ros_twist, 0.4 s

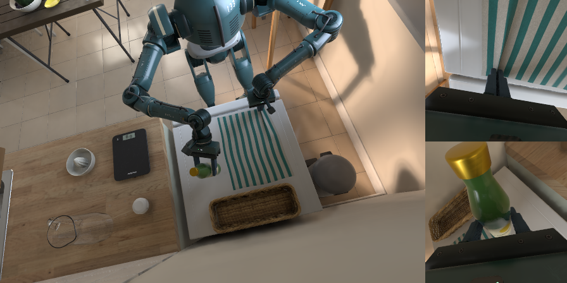R 650 -247 148, 65 -24 -72, -50 -85 -17, 55. L 426 67 15, -1 1 -100, -14 -99 -1, 3. Base. Camera 836 -147 931, -35 -5 -94, 31 94 -16

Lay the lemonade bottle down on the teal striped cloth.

right_twist: {linear: {x: -0.021, y: 0.094, z: -0.016}, angular: {x: 0.50, y: 0.31, z: -0.37}}
right_gripper: {position: 0.045}
left_twist: {linear: {x: 0.000, y: 0.000, z: 0.000}, angular: {x: 0.00, y: 0.00, z: 0.00}}
left_gripper: {position: 0.005}
cmd_vel: {linear: {x: 0.000, y: 0.000}, angular: {z: 0.000}}
